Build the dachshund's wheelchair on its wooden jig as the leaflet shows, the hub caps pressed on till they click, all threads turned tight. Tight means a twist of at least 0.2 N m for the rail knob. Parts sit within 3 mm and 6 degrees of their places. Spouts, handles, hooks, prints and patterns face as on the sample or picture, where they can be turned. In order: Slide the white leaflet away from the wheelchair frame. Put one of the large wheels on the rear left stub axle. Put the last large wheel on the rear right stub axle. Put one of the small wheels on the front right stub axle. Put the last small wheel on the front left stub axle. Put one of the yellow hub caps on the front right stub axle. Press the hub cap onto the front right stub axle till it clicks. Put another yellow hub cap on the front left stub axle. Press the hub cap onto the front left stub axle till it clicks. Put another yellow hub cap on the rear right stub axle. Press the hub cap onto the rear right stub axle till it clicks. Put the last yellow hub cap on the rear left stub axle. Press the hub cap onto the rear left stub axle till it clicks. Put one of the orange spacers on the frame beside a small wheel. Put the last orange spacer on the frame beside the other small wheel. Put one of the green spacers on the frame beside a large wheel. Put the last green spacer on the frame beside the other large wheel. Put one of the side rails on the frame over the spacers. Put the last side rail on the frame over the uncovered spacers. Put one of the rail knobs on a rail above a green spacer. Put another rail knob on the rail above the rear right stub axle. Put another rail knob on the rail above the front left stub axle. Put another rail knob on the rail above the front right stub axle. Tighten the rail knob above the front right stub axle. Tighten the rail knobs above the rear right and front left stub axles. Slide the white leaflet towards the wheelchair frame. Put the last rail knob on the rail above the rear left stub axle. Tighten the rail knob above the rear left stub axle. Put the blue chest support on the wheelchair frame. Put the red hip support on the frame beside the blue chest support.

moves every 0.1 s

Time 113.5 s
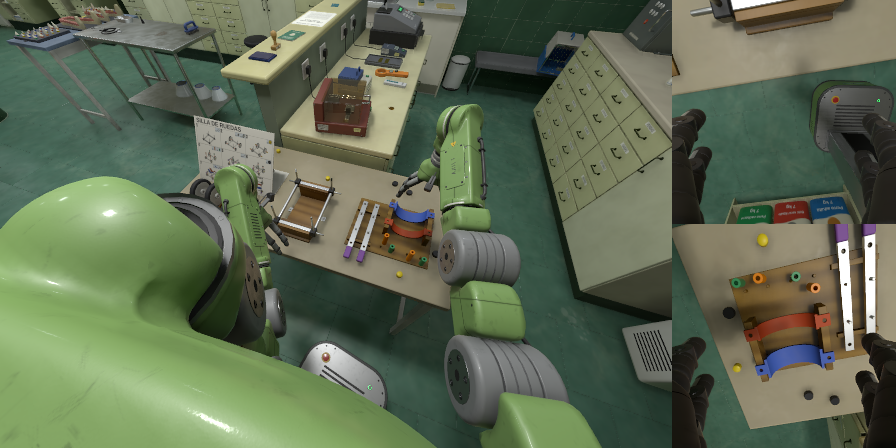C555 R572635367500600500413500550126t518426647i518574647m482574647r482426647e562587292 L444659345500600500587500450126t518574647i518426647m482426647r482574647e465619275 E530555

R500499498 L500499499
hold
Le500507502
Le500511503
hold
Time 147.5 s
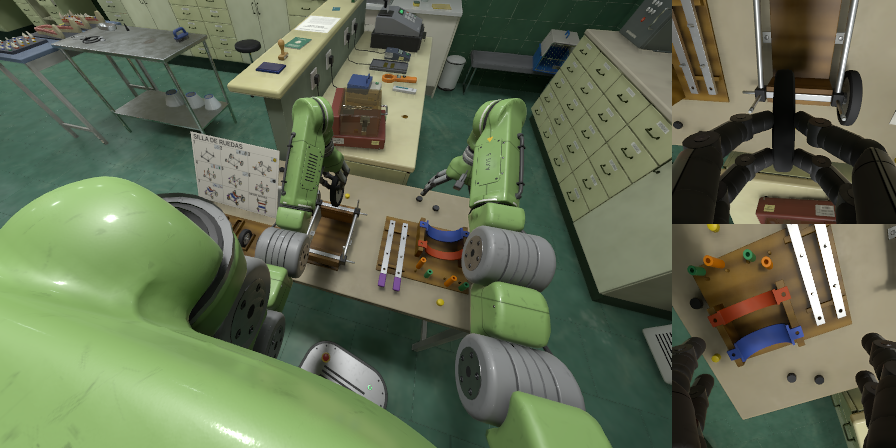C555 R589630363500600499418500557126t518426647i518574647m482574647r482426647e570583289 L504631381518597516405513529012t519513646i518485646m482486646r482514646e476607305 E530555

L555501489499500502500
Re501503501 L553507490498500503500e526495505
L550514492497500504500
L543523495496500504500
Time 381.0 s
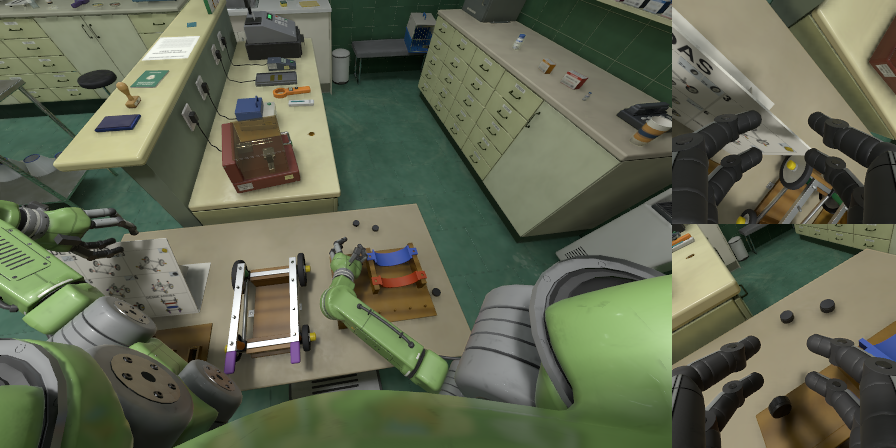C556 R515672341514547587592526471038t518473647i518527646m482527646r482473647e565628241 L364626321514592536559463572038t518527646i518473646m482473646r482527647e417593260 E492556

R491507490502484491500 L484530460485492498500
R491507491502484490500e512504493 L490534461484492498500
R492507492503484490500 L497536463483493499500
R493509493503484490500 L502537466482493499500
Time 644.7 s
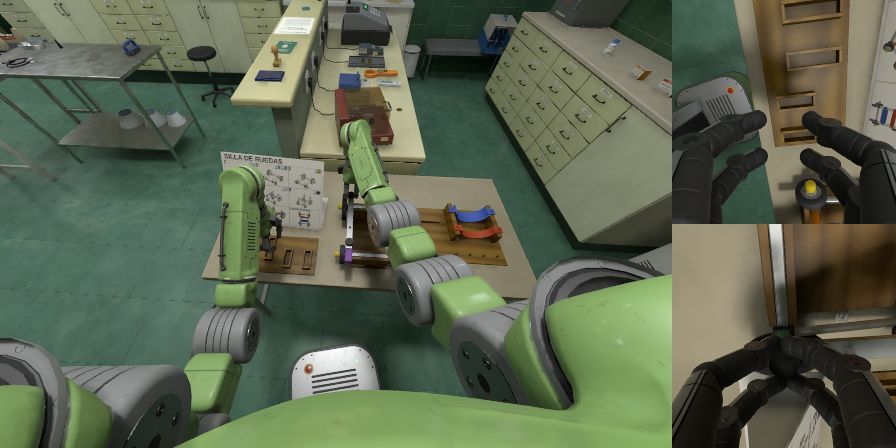C556 R517663395500600500479500402000t519492646i518504645m482508646r482496645e535604320 L451654338500600500519500598029t519522647i518477647m482478646r482523647e453619265 E492556

R501499499500554500500
R500499498500554500500
R500500498500555500500
R500500498500555500500i500492496m500487494
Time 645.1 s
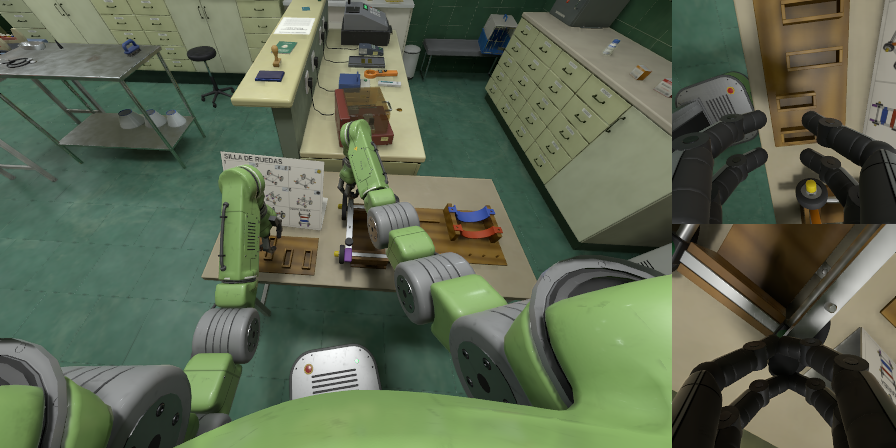C556 R517663396500600500415500448000t519491646i518501644m482508646r482498644e535606320 L451654338500600500519500598029t519522647i518477647m482478646r482523647e453619265 E492556

R501501498500554500500
R500501498500554500500r500507497
R500501498500555500500
R500501498500555501500
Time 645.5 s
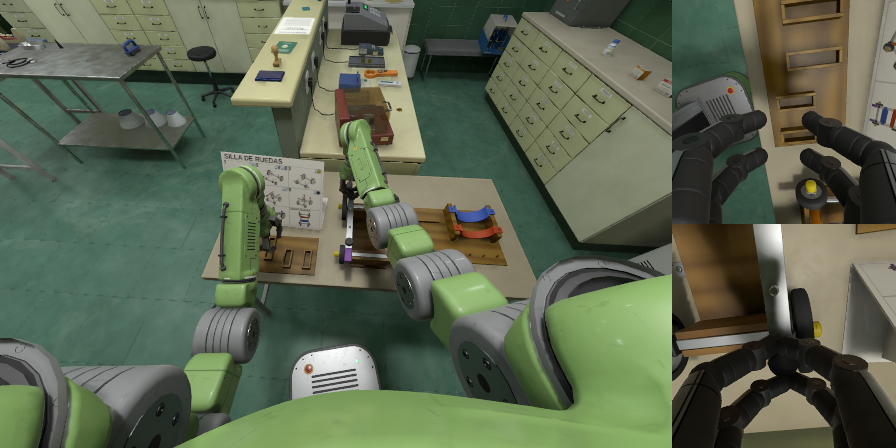C556 R517663396501600500403501525000t519490647i518501643m482509646r482499644e535606320 L451654338500600500519500598029t519522647i518477647m482478646r482523647e453619265 E492556

R500501498500556501500
R500501498500544500500
R500501498500522500500
R500500498500508500500
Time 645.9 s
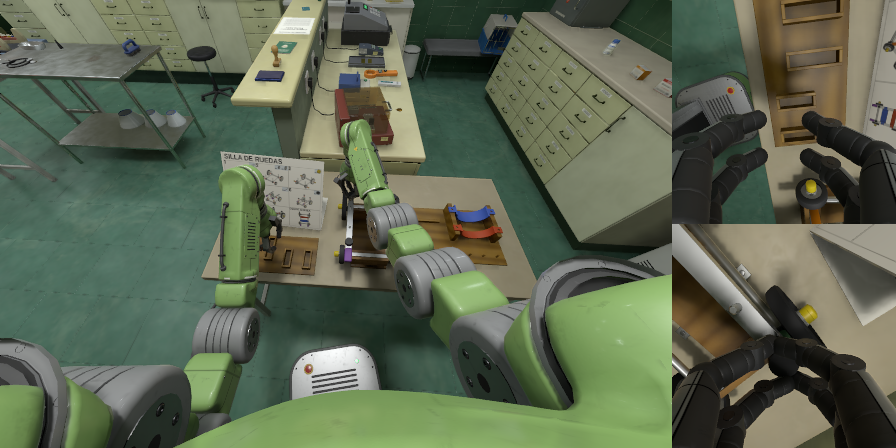C556 R517663396500600500427500568000t519489647i518498642m482512647r482502642e535607320 L451654338500600500519500598029t519522647i518477647m482478646r482523647e453619265 E492556

hold
Rm500483493
Rt500510496i500499499m500485494r500500499
Rt500503498i500508502m500494497r500491502
Rt500494499i500518504m500505499r500481504
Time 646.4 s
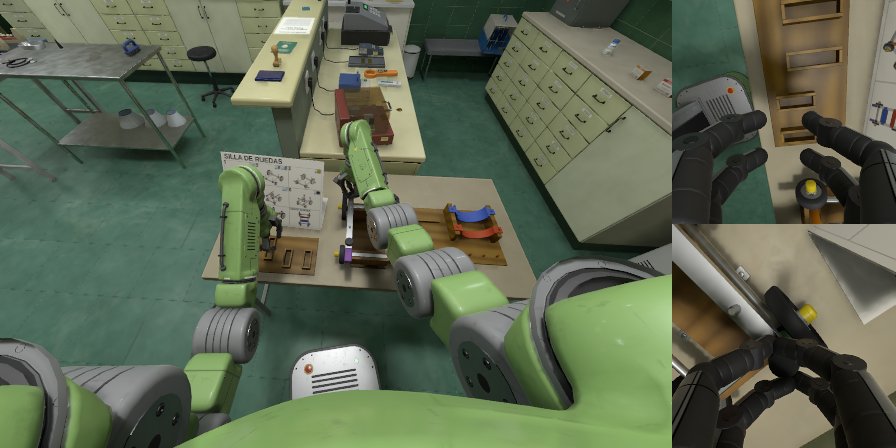C556 R517664395500600499428500569000t519487647i518498642m482513647r482502641e535607320 L451654338500600500519500598029t519522647i518477647m482478646r482523647e453619265 E492556

Rt500492500i500522505m500508499r500477505
Rt500493500i500526506r500473506
Ri500531507r500469507
Ri500535508r500464508
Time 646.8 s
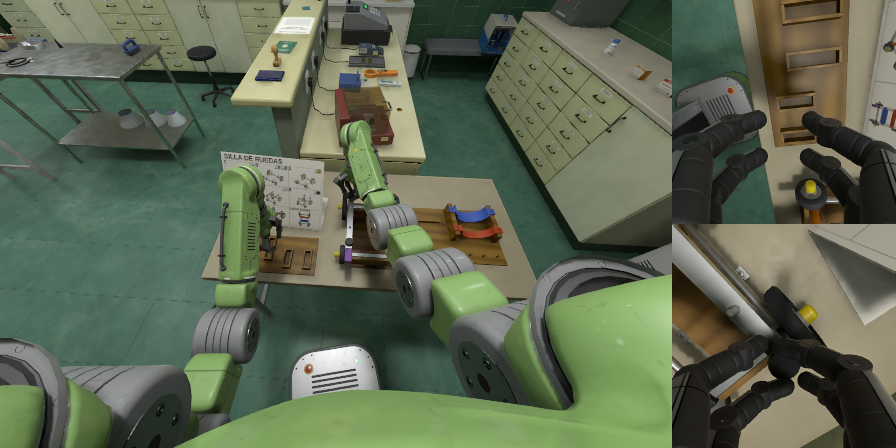C556 R517664395500600500427501569004t519480647i518499639m482520647r482501639e535607320 L451654337500600500519500598029t519522647i518477647m482478646r482523647e453619265 E492556

Ri500539509r500460509
Ri500544509r500456509
Ri500548509r500451509
Ri500553508r500446508
Ri500557508r500442508
Ri500559508r500441508
Ri500560508r500440508
Ri500561508r500438508
Ri500563508r500437508
Ri500564508
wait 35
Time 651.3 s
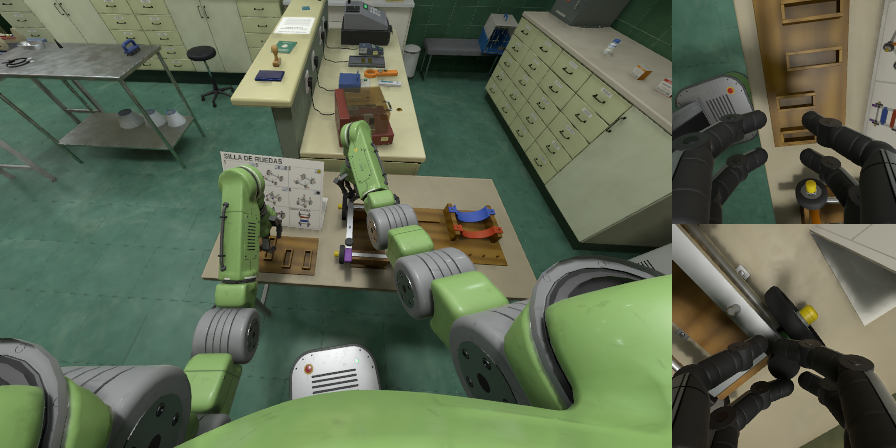C556 R517664395500600500427500568004t519479647i518499639m482520647r482501639e535607320 L451654337500600500519500598029t519522647i518477647m482478646r482523647e453619264 E492556

R500499498500500500500
hold
Rr500437508
hold
R500499498500500500500
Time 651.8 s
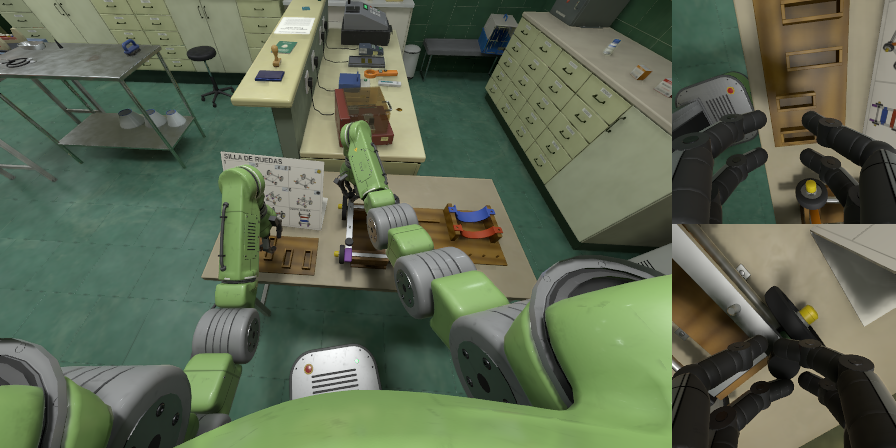C556 R518664395500600499426500567004t519479647i518499639m482520647r482500639e535607320 L451654338500600500519500598029t519522647i518477647m482478646r482523647e453619265 E492556

hold
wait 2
R500497498500500500500t500499500m500501500r500436508
R500496498500499500500t500496500i500568506m500505500r500432506
R500496498501498500500
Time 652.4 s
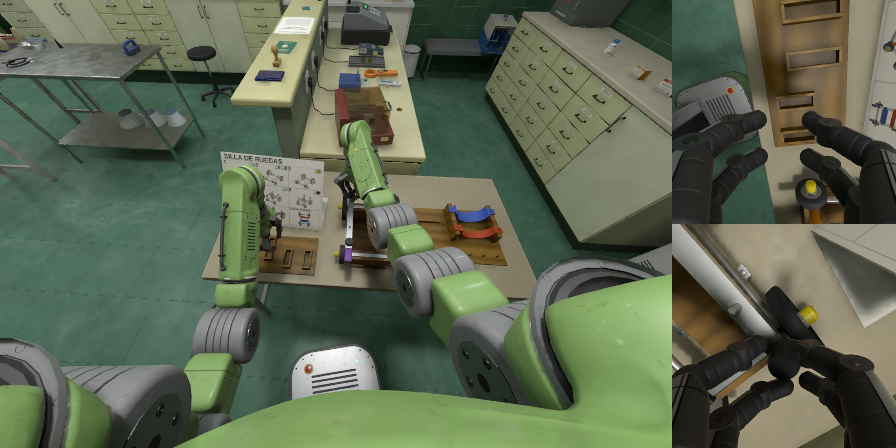C556 R518664395500600499425501566006t519478647i518500639m482522647r482500639e535607320 L451654338500600500519500598029t519522647i518477647m482478646r482523647e453619265 E492556

R500496498501497500500
R500496498500498500500
R500496498
hold
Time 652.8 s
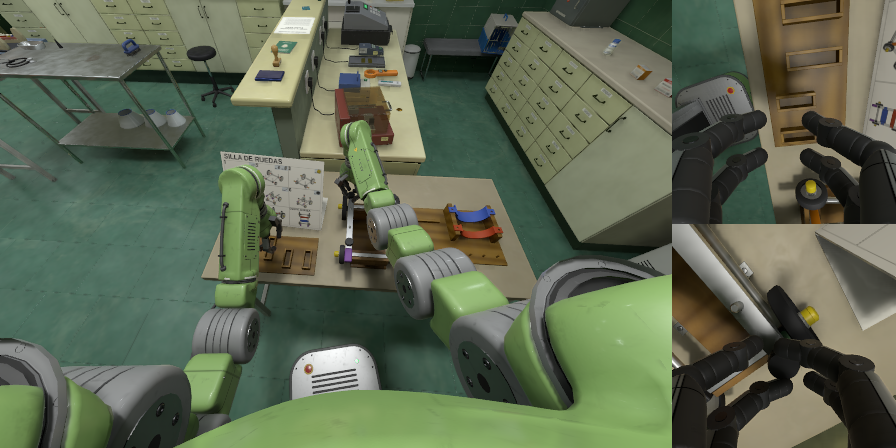C556 R517664395500600500423500563009t519475647i518500639m482525647r482500639e535607320 L451654337500600500519500598029t519522647i518477647m482478646r482523647e453619264 E492556

hold
R500499498500500500500
hold
hold
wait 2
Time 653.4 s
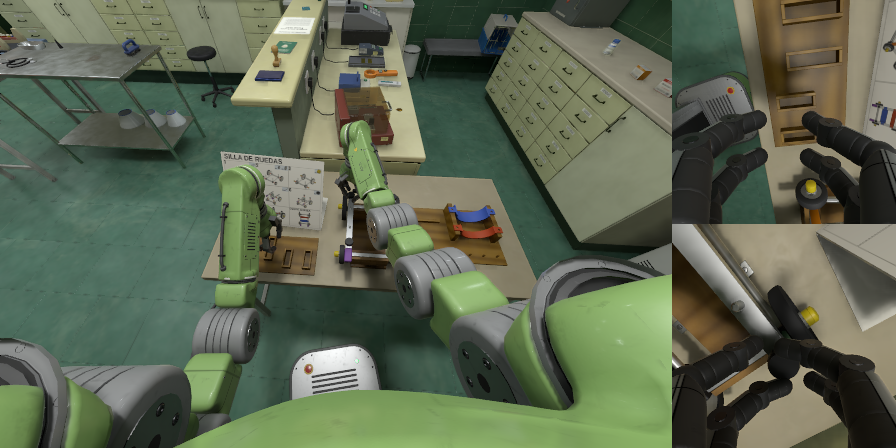C556 R517664395500600500422500562009t519475647i518500639m482525647r482499639e535607320 L451654338500600500519500598029t519522647i518477647m482478646r482523647e453619265 E492556

R500499498500500500500
hold
hold
hold
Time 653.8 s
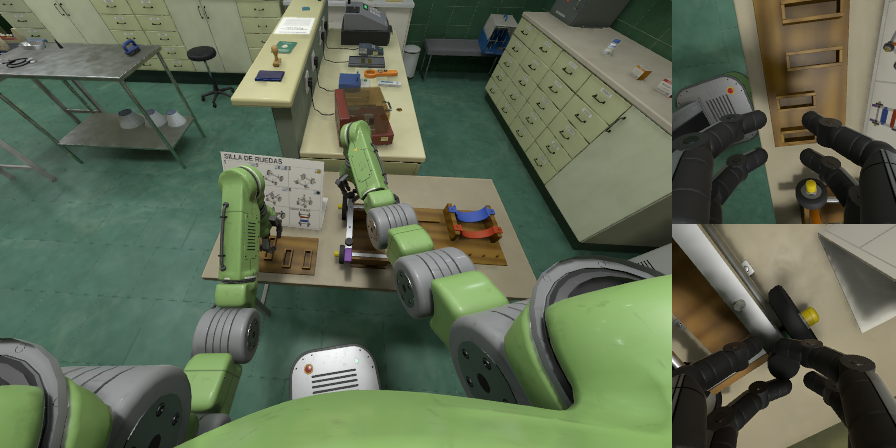C556 R517664395500600500420500560009t519475647i518501639m482525647r482499639e535607320 L451654338500600500519500598029t519522647i518477647m482478646r482523647e453619265 E492556

R500498498500503500500t500499500
R500497498500504500500t500497500i500569504m500503500r500431504
R500496498500505500500t500497500
hold
hold
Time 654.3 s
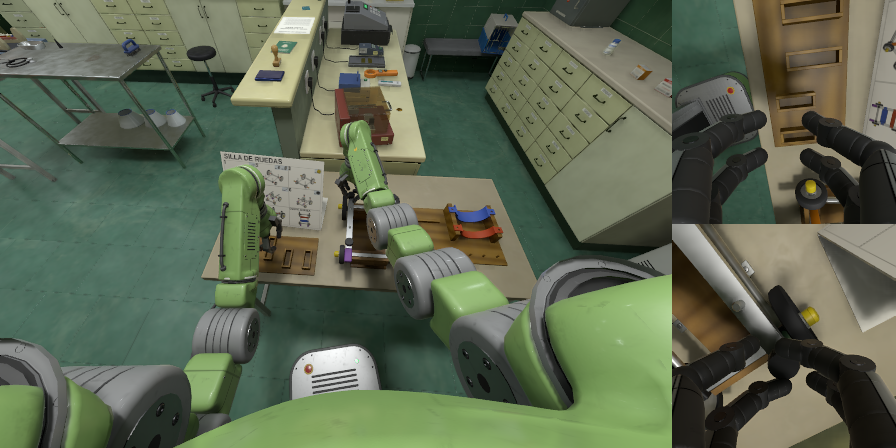C556 R517664395500600500421501561012t519472647i518501639m482528647r482499639e535607320 L451654337500600500519500598029t519522647i518477647m482478646r482523647e453619265 E492556

hold
hold
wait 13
Ri500569504
hold
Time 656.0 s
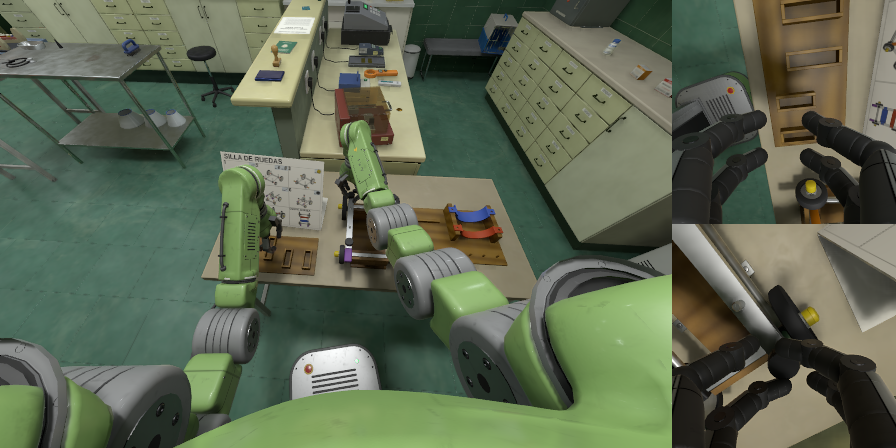C556 R517664395500600500421501561013t519472647i518501639m482528647r482499639e535607320 L451654337500600500519500598029t519522647i518477647m482478646r482523647e453619265 E492556

hold
hold
Ri500506499r500495499
Ri500472501r500528501
